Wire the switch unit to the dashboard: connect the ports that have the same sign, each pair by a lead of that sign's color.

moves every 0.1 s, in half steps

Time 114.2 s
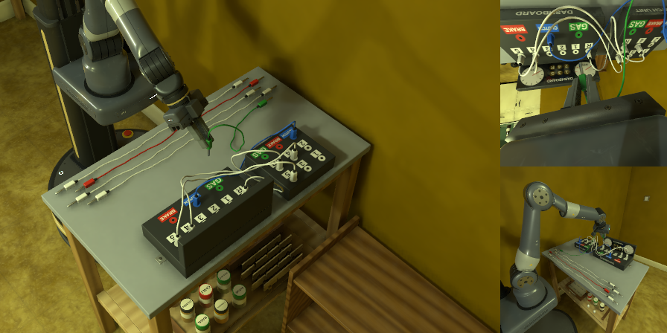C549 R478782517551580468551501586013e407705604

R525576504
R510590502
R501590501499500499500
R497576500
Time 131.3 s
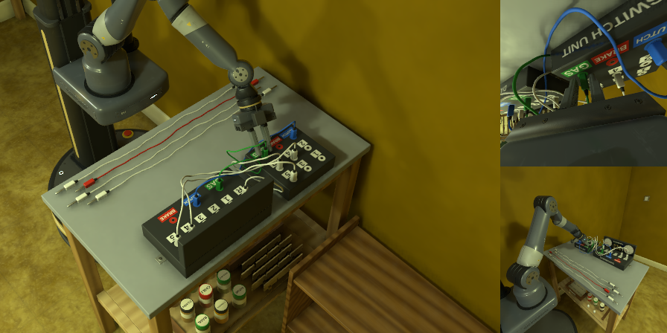C549 R514818544529579446588500548023e439718607

hold
R494488505
R486466521
R480446537503502500504
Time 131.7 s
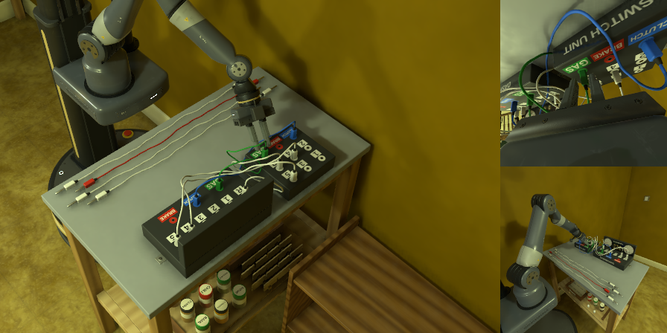C549 R512813546529579446588500548023e437716609

R477438554510506499500
R479442563519512496500
R482456566533522494500
R486466567546528493500
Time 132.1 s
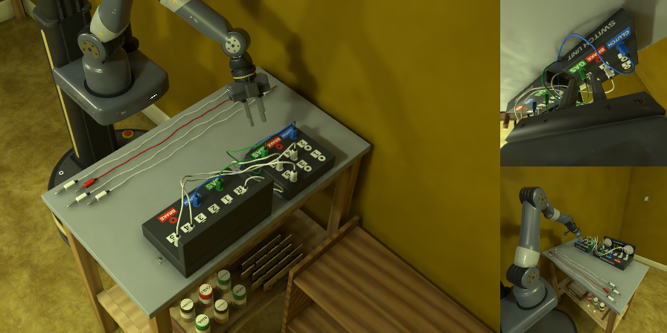C549 R508802560526587457593490536027e428709616

R492476570550530492500
R496484572553530492500
R499494572553530492500
R502496572551530491500
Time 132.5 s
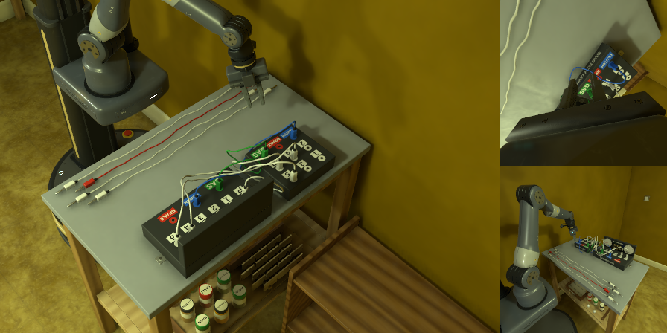C549 R508799576525596487597475507027e424707617

R500500571550530492500
R500502571550530492500
R502502569553532492500
R502502569551532491500
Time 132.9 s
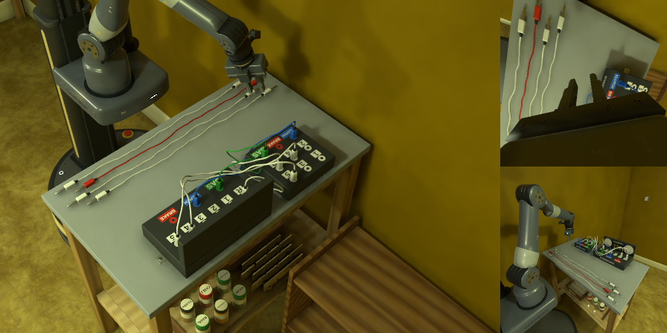C549 R509799591532594516593473475027e423706617

R502506572551530491500
R503510571550530492500
R503518565550530492500
R503528560548528490500
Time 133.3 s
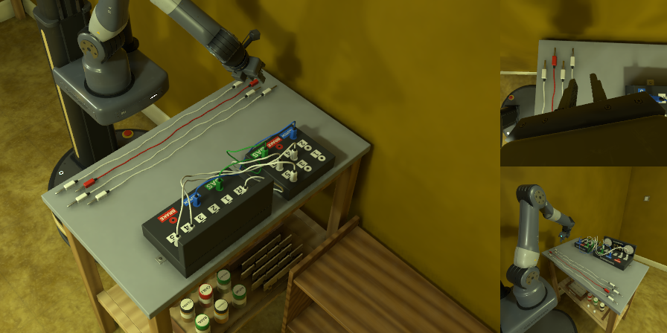C549 R509803606544581540582482446027e423706616

R507536551547528492500
R507546543543526493500
R507556534537522493500
R508558526527518494500
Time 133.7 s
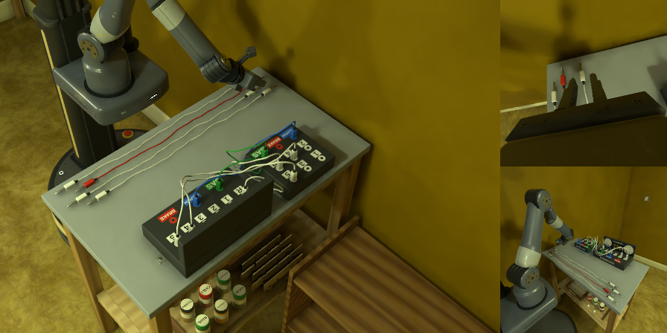C549 R511812614555566552571496430027e429711612

R506550516516510496500
R504534507
R500516503
R499502501500500500500
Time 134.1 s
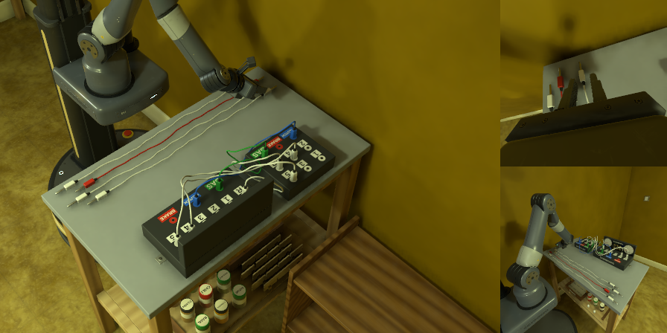C549 R512820616558561554568500427027e435715609

hold
hold
R508512512
R516526523
R519534526
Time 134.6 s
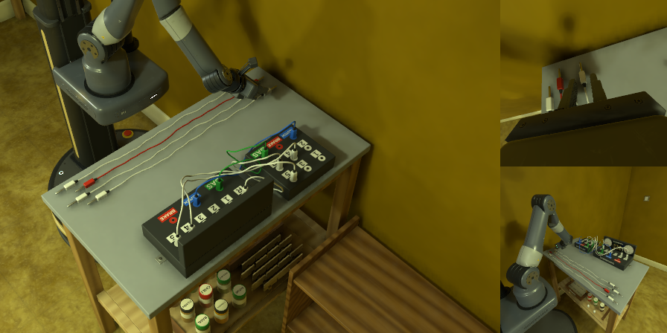C549 R514823619558561554568500427027e438717609

R516532523
R514528517
R511524515
R507518507
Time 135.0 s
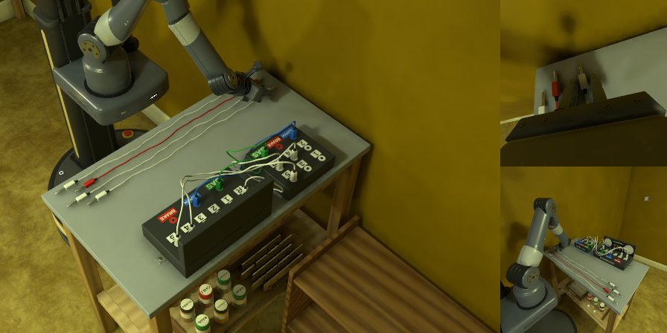C549 R517829623558561554568500427027e444721610

R504514504
hold
R499502501
R499500501500500500473
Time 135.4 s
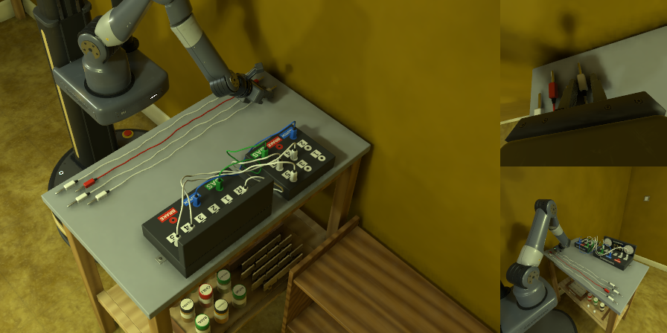C549 R518832624558561554568500427027e446722609

hold
hold
hold
R499500499
hold
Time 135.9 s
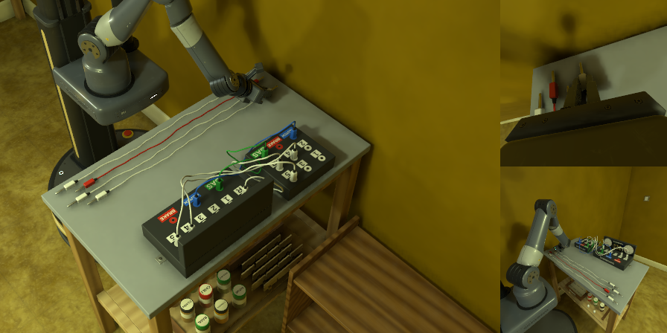C549 R518832624558561554568500427013e446722609

hold
R495468494
R489434491496498501500
R486410488487490501500
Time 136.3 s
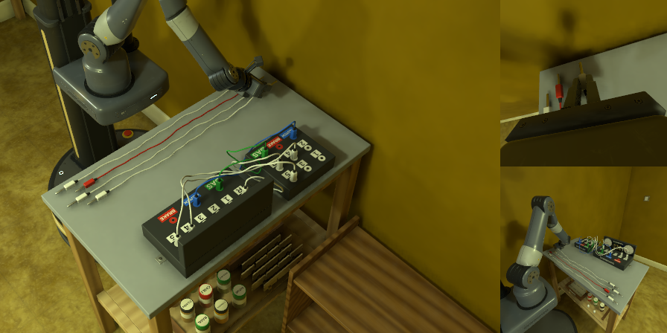C549 R517823622557563553569499428013e441718611

R486402485479486503500
R489410480472482505500
R495420474467480506500
R500432465467480506500
